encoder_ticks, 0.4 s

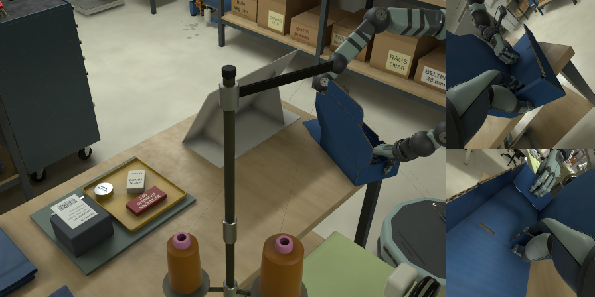R joints 100 22 46 65 16 -44 -101, 568 -101 833, -6 2 -100, 12 99 1, 0, tips 12 33 103, 17 42 103, 3 44 103, -11 46 101. L joints 104 40 56 95 22 -18 -96, 524 104 862, 3 -9 -100, -34 93 -10, 35, tips 12 -21 106, 17 -66 108, 4 -70 105, -10 -75 102. Torso joints 693. Base. Camera 1305 1029 1808, -23 -76 -61, -96 30 -1
3187,2294,2572,2784,2232,1542,895,0,12,33,103,17,42,103,3,44,103,-11,46,101,3235,2500,2683,3123,2294,1846,959,35,12,-21,106,17,-66,108,4,-70,105,-10,-75,102,693,0,0,2048

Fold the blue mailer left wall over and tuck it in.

3159,2284,2566,2759,2229,1537,890,0,17,63,86,16,27,95,4,38,100,-10,43,100,3221,2418,2647,2992,2290,1697,860,34,13,-22,104,18,-69,106,4,-66,105,-10,-68,102,692,0,0,2048
